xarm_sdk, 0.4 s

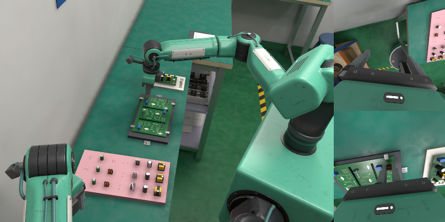R 644 -337 50, 1 0 -100, 38 -93 0, 15. L 440 375 223, 0 0 -100, 0 -100 0, 110. Camera 109 632 915, 31 -69 -65, -86 -49 11
right.set_servo_cartesian([644.1, -336.9, 49.9, 179.8, -0.5, 22.3])
right.set_gripper_position(114)
left.set_servo_cartesian([439.5, 375.5, 223.5, 180.0, 0.1, 0.0])
left.set_gripper_position(850)

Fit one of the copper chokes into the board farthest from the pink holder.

right.set_servo_cartesian([643.8, -336.5, 47.0, 179.8, -0.5, 22.3])
right.set_gripper_position(0)
left.set_servo_cartesian([439.4, 375.5, 223.5, 180.0, 0.1, 0.0])
